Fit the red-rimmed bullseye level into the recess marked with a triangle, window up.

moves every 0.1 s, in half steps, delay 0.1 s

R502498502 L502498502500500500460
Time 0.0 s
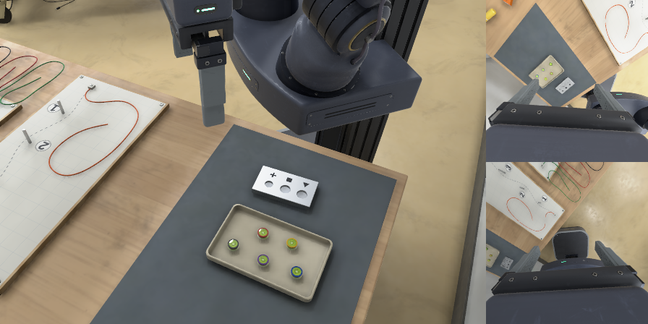C548 R433571427500600500467500594110e474517494 L485577344500600500467500594110e550514388

L508506498500498500460
L520520493500496500460
L533538485500494500500
L541552479500492500460
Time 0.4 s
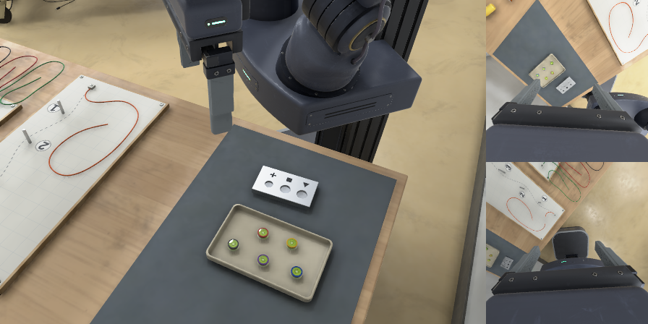C548 R433571427500600501467500594110e474517494 L488581342500600500465500594097e550514388

L545564478500492500460
L545572480498492500460
L541576481498492500464
L537578483500492500500
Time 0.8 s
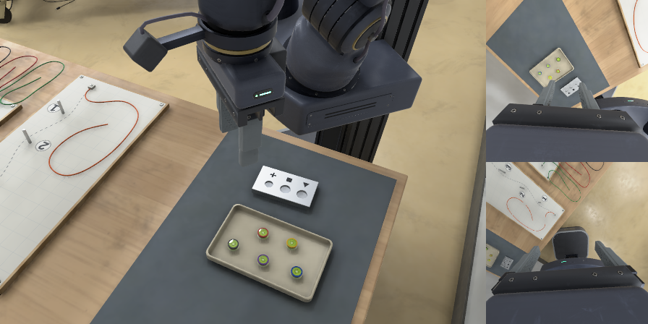C548 R433571427500600500467500594110e474517494 L497596337500600500459500591040e551514389

L533576485500492500500
L526574489498492500500
L518566493498492500500
L512554496500492500500
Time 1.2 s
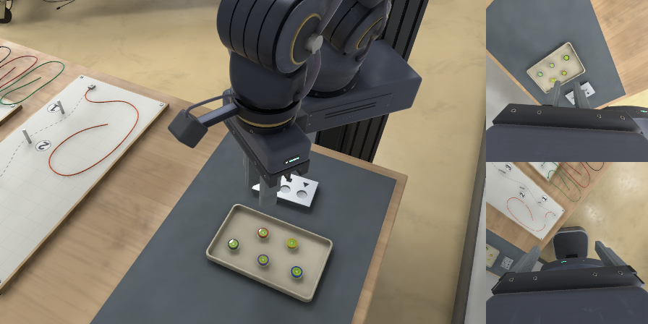C548 R433571427500600500467500594110e474518494 L503613333500600500454500589025e547515386

L510544498500492502500
L506532500498494502500
L502520502498496500500
L500510502500496500500
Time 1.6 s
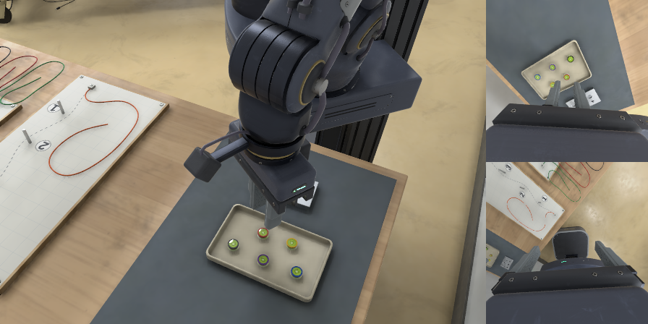C548 R433571427500600500467500594110e474517494 L505622333500600500449500586025e544516382

L502504502
L502500502
hold
hold
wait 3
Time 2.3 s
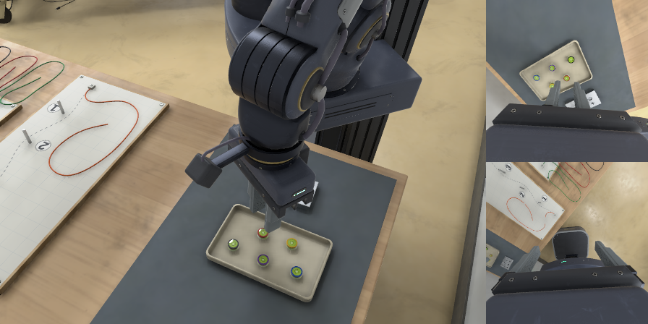C548 R433571427500600500467500594110e474517494 L505624333500600500448500586025e543516381

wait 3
L502496504
hold
hold
L500500502
L500508502
L502516500
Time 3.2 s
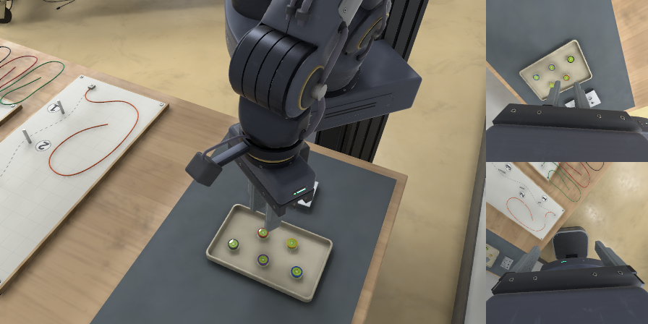C548 R433571427500600500467500594110e474517494 L505623333500600500448500586025e543516382

L502526500
L500530502
L500526502
L502520502
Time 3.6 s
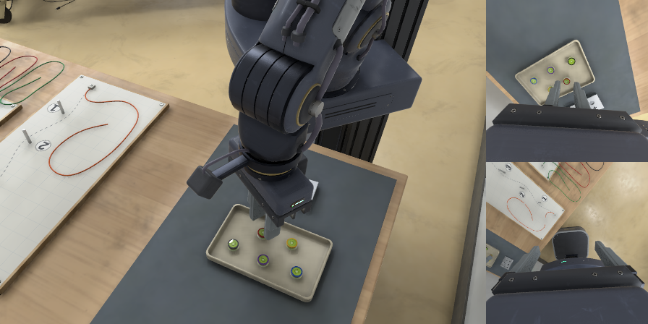C548 R433571427500600500467500594110e474517494 L505629333500600500448500586025e540517379

L502512502
L500504502
hold
hold
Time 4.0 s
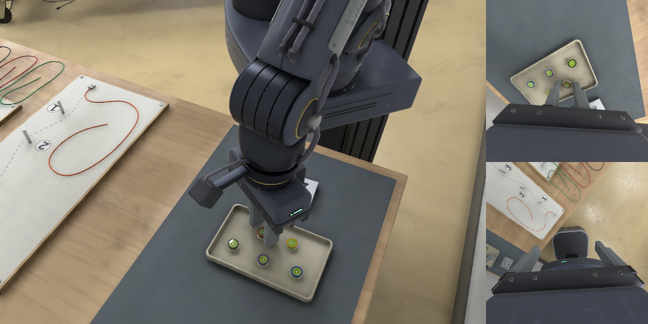C548 R433571427500600500467500594110e474517494 L505632333500600500448500586025e538518377

L502500502500500500484
hold
hold
hold
hold
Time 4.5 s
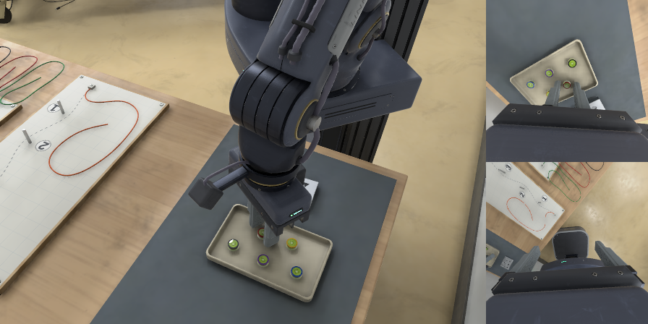C548 R433571427500600500467500594110e474517494 L505633333500600500448500586025e538518377

hold
hold
L500498502498500500494
hold
L500498502500500500504
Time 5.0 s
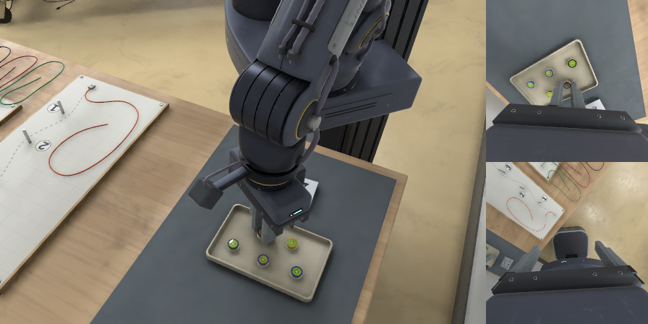C548 R433571427500600501467500594110e474517494 L505633333500600500448500586014e538518377

hold
hold
hold
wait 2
L504476506
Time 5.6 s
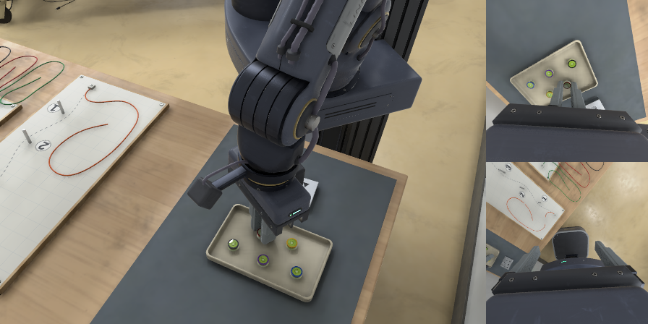C548 R433571427500600500467500594110e474517494 L505633333500600500448500586014e538518377

L510454510
L525446527
L540454545
L550468558
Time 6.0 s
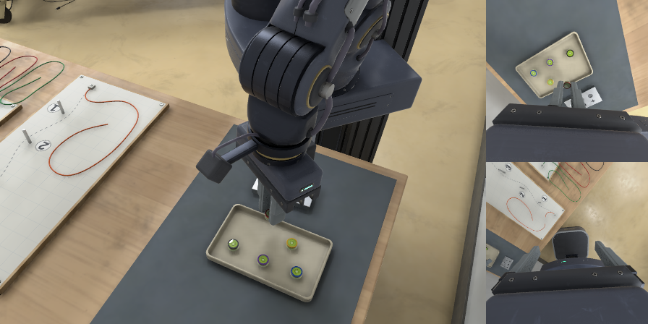C548 R433571427500600501467500594110e474517494 L508624336500600500448500586014e544516383

L554486560
L544500548
R500500502 L533506535
L517506521
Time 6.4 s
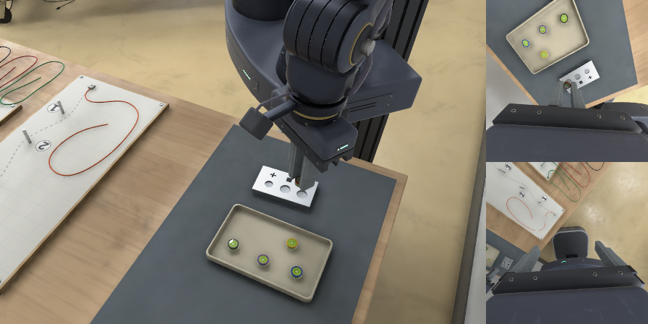C548 R433571427500600501467500594110e474518494 L519622347500600500448500586014e556514395

L510506512
hold
hold
hold
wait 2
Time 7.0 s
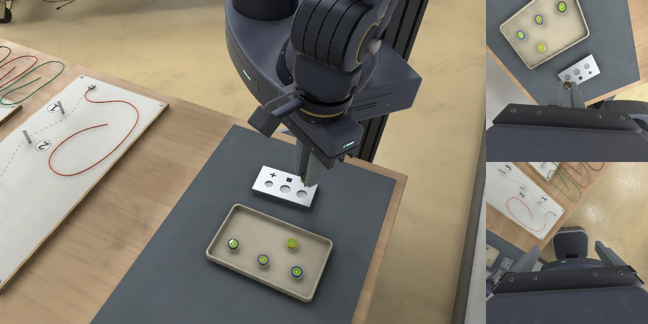C548 R433571427500600500467500594110e474518493 L520623349500600500448500586014e558513396

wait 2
L500510502
L500520502
L500524502
L500524502
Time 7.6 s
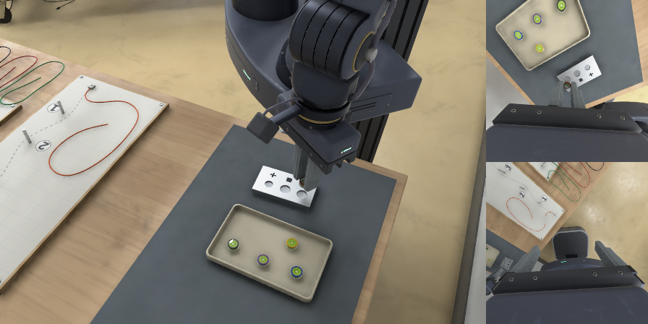C548 R433571427500600500467500594110e474518494 L520626349500600500448500586014e556514395

L500520502
L502516502
L502510502
L502504502
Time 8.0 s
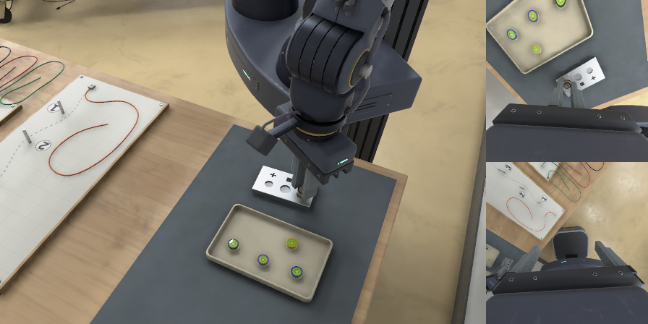C548 R433571427500600500467500594110e474518494 L520630349500600500448500586014e553514391

L500502502
L500502502
hold
L502502502
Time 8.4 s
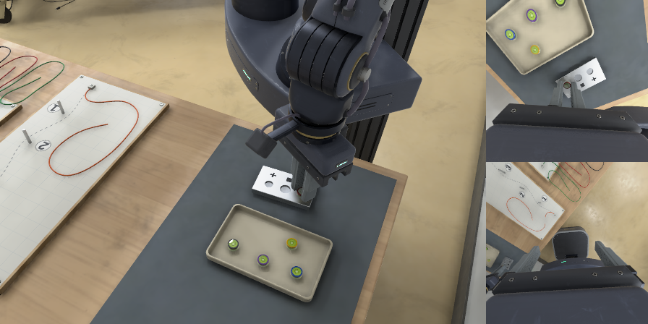C548 R433571427500600500467500594110e474518494 L520631349500600500448500586014e552514390

hold
L502504502
L502504502
L502502502
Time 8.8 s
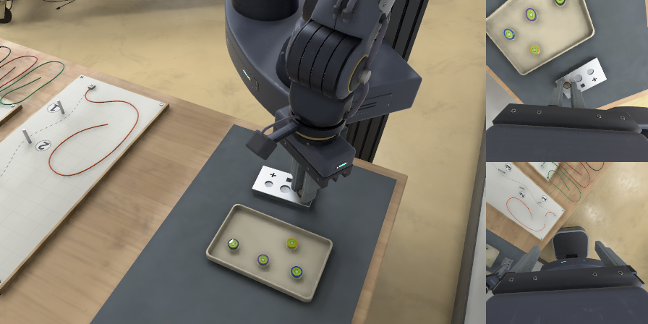C548 R433571427500600501467500594110e474518494 L520632349500600500448500586014e551514390

hold
hold
L502500502500500500514
hold
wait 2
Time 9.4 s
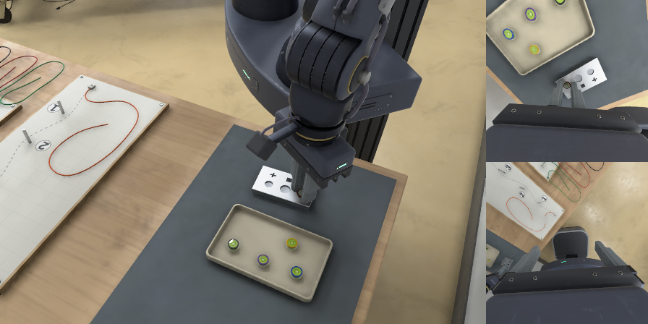C548 R433571427500600500467500594110e474518494 L520632349500600500448500586022e551514390

hold
hold
L500496502
hold
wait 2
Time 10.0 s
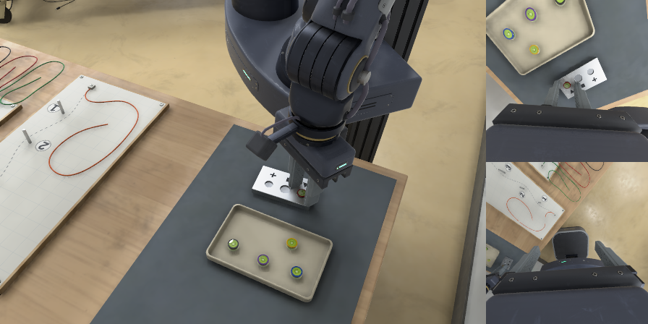C548 R433571427500600500467500594110e474518494 L520632349500600500448500586028e551514390

L502488502
L502472504
L502454504
L500438502
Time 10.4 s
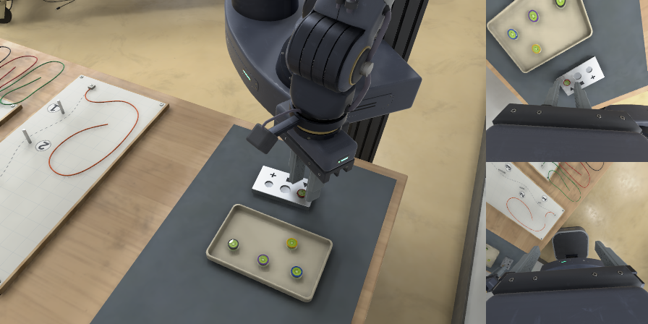C548 R433571427500600501467500594110e474518494 L520628350500600500448500586028e553514392

L500432500
L502436502
L502452502
L500474502
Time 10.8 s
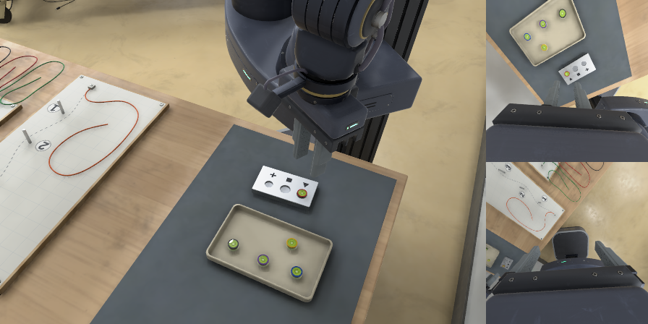C548 R433571427500600501467500594110e474518493 L520614349500600500448500586028e561514400

L500490502
hold
hold
hold
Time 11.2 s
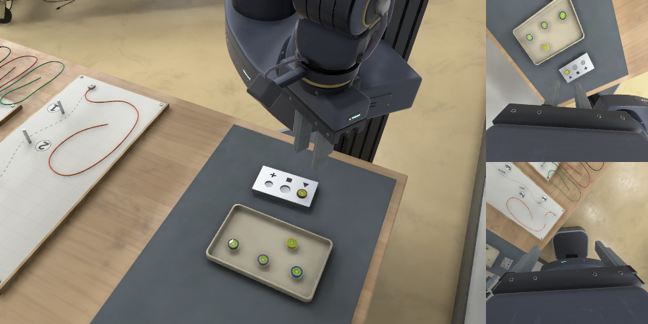C548 R433571427500600501467500594110e474518493 L520612349500600500448500586028e563514402

hold
hold
hold
hold
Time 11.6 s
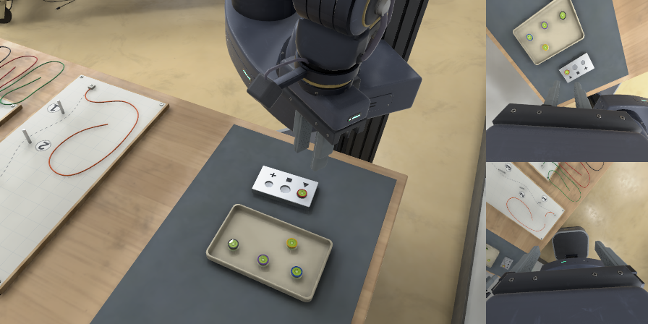C548 R433571427500600500467500594110e474518494 L520612349500600500448500586028e563514402

hold
hold
hold
hold
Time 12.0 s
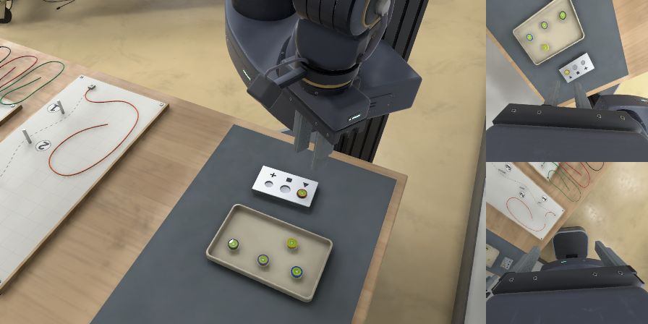C548 R433571427500600500467500594110e474518494 L520612349500600500448500586028e563514402

done
